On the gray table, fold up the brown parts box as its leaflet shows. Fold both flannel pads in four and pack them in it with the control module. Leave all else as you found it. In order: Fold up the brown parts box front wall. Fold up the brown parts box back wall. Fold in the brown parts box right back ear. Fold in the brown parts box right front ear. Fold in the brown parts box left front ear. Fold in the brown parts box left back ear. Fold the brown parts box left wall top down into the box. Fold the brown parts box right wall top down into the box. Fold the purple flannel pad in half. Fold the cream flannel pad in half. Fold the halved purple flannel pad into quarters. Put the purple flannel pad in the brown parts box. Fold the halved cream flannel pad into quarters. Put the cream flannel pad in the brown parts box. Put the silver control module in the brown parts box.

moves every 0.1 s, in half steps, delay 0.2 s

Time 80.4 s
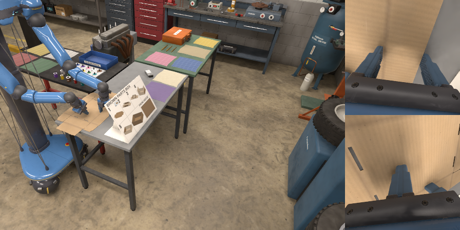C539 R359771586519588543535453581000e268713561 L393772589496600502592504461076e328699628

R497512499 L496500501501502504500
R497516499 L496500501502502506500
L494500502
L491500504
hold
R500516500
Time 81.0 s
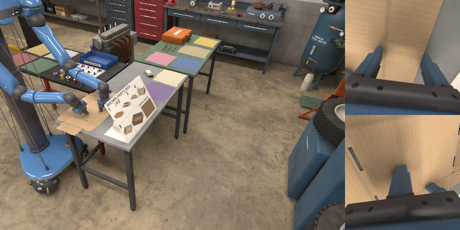C539 R359771586519588544535452581000e268713560 L393771589495600502592506460076e329698628

L494500500
L494498500
L494496500
L494496500
L494494500
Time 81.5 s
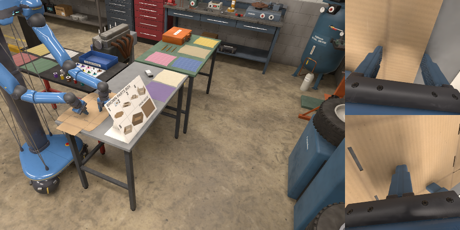C539 R359771586519588544535453581000e268713560 L393771590495600502592506461077e328699628

L494490500
L492488501
L492488501
L490488502
L488486503
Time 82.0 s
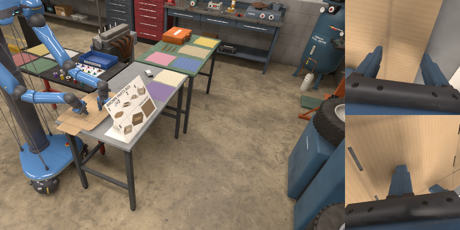C539 R359771586519588544535453581000e268713560 L392768590495600503592506461077e327699629

L488484503
L486484503
L484484504
L489480504
L491482506
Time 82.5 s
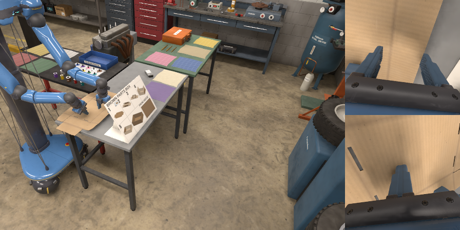C539 R359771586518588544535453581000e268713560 L391764590495600503592506461076e325701630

L491484506
L489486504
L489488504
L494492502
hold
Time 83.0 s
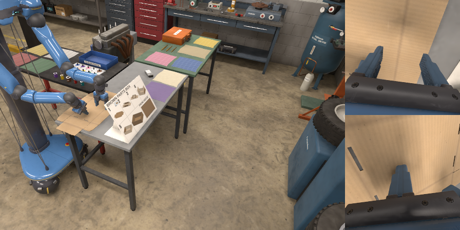C539 R359771586519588544535453581000e268713560 L387759592494600503591507460075e322704631

hold
hold
hold
L503502501
L510508498501500502495
L523516493501498504500
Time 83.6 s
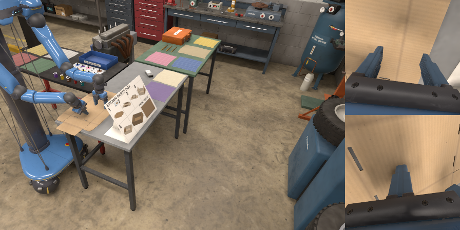C539 R359771586519588544535453581000e268713560 L385758592494600503591507460075e321705632

L534522488502498506490
L536524488502500506500
L536524488502500506485
L534524488502498506500
L527524491
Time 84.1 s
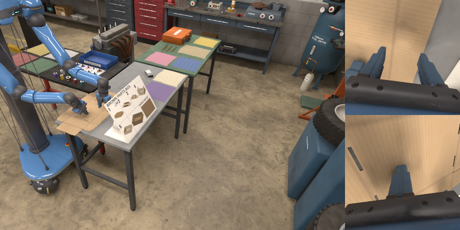C539 R359771586519588544535453581000e268713560 L392762590489599505591512461060e328698628

L514526497
L504526500
L502526499
L502520499
L498510501
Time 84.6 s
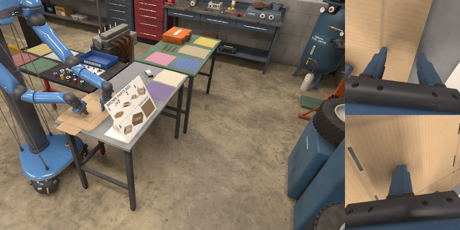C539 R359771586519588544535453581000e268713560 L396768589487599505591514462060e337689624

L494504502
L494502502
L495502504
L493502505
L493500505501500504500
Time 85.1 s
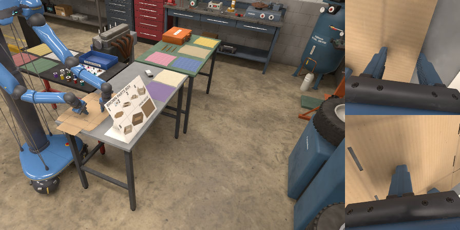C539 R359771586519588544535453581000e268713560 L395771589488599505591513462060e336690624

L491498504504500509500
L491492504504500511500
L491488504506500515500
L489486504506500515500
L487482505505500513500
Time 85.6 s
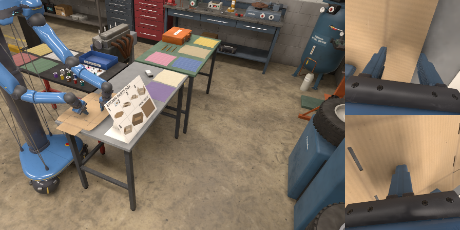C539 R358771586518588544535453581000e268713560 L394769589484599507591517462062e336689624

L485482506505500513500
L483482507505500513500
R502514499 L480482508505502513500
L478484509
L477490507501500508500
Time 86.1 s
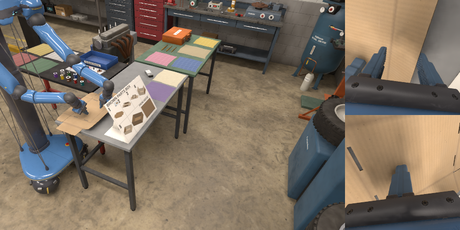C539 R358771586518588544534453581000e268713560 L392763590476596510589526463062e340684622

hold
L487506505503502507500
hold
hold
hold
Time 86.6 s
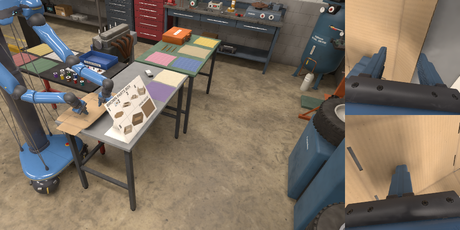C539 R358771586518588544534453581000e268713560 L390760591473596511588529463062e338687623

R502516499 L490498506501500504500
R502518499 L484492509501498504500
L482490509501498502500
L480492510500500500500
L477494512500500500500
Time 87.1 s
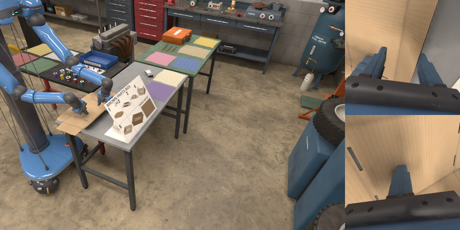C539 R358771586518588544534452581000e268713560 L389758592473596511589529464061e337689624

L475494512500500500500
L475496512500500500500
L475498512500500500500
L475500512499500498500
L476500510499500498500
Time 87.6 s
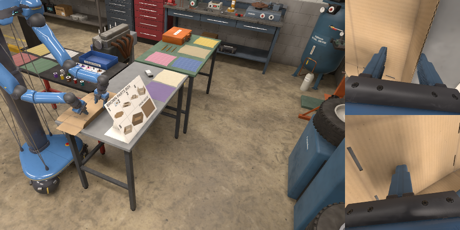C539 R358771586519588544534452581000e268713560 L383756594476597509590525464061e329698628

L478502509499500498500
L478506509
L478508509500500500500
L478508511499500498500
L482510509499502498500
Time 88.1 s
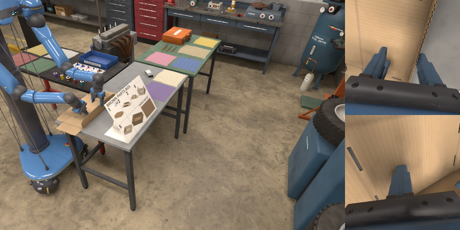C539 R358771586519588544534453581000e268713560 L377755597480598508591521464060e321705632

L483512507499500498500
L485512506499500498500
L487512505
L489512504500500500500
L493512503
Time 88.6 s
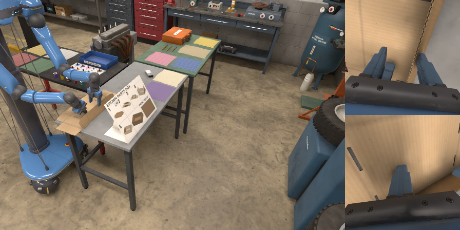C539 R358771586519588544534453581000e268713560 L372757599484599506591517463060e315709636

L497508503
L499506503
hold
hold
L507502497500500500500
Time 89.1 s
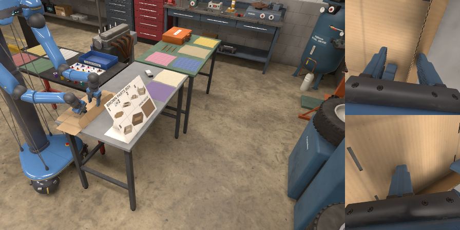C539 R358771586519588544534452581000e268713560 L371758599485599506592516463060e312711637

L515498494499500496500
L519498493
L521498494
L523498493
L524498490
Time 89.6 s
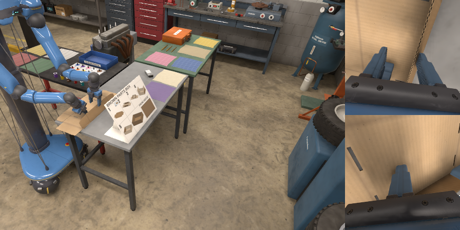C539 R358771586519588544534453581000e268713560 L373757598487599505592514463060e313710636

L524500490
L523502493
L516502496
hold
hold
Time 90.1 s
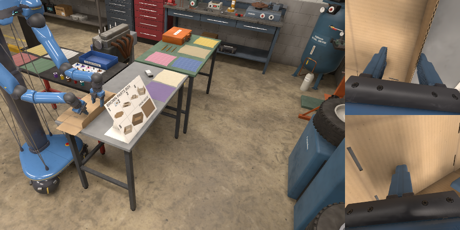C539 R358771586519588544534452581000e268713560 L379756596487599505592514463060e318707634

hold
hold
L509506496
L519510493
L524510490
L523510493
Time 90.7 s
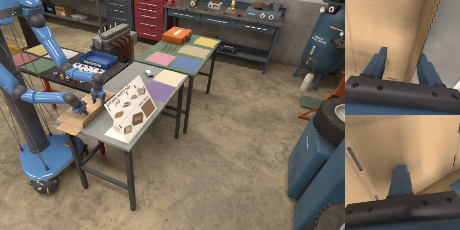C539 R358771586519588544534452581000e268713560 L380756596487599505592514463060e319706633

L516508496
hold
hold
hold
hold
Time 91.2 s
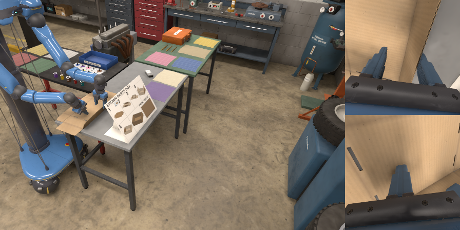C539 R358771586519588544534452581000e268713560 L383758594487599505592514463060e323703631

hold
L506504498
hold
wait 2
L516506496501500504500
L525508492502500506500
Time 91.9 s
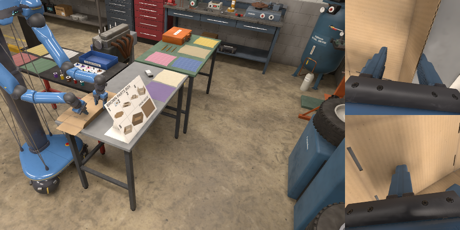C539 R358771586519588544535453581000e268713560 L384758594487599505592514463060e323703631

L530514488501500504500
L528522489
L525526492
L521524494
L515516494
